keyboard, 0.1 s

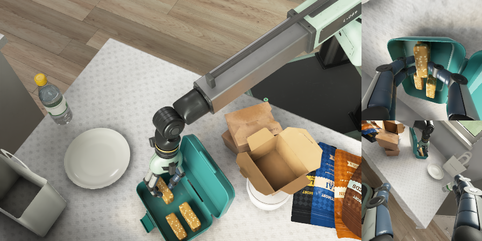R -142 810 931, -1 57 -82, -86 -42 -27, 126, tips 0 -75 146, 12 74 147, -12 74 147. L -121 1089 425, -14 94 -30, 87 26 42, 21, tips 0 20 145, 12 -19 146, -12 -17 146. Camera 1134, -6 86 50, 100 7 0

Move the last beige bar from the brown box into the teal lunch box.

L> x14 thumb 0 4 2 index 0 -3 1 middle 0 -3 2
